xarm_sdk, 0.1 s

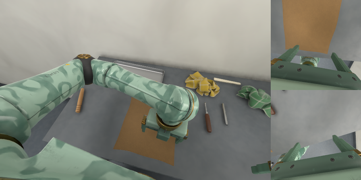R 285 -380 960, 0 0 -100, 0 -100 0, 110. L 285 -9 979, 0 0 -100, 0 -100 0, 110. Base. Head 20 52. Camera 119 26 1421, 58 21 -79, 34 -94 0
right.set_servo_cartesian([284.5, -380.0, 960.5, 179.9, 0.0, 0.1])
right.set_gripper_position(850)
left.set_servo_cartesian([285.1, -9.3, 979.0, -180.0, 0.0, 0.0])
left.set_gripper_position(850)
base.move(0.0, 0.0, 0.0)
head.move(19.9, 52.0)

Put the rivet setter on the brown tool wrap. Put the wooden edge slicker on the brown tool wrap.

right.set_servo_cartesian([284.5, -380.1, 960.4, 179.9, 0.0, 0.1])
left.set_servo_cartesian([285.0, -9.5, 978.9, -180.0, 0.0, 0.0])
base.move(0.8, -7.7, 4.8)
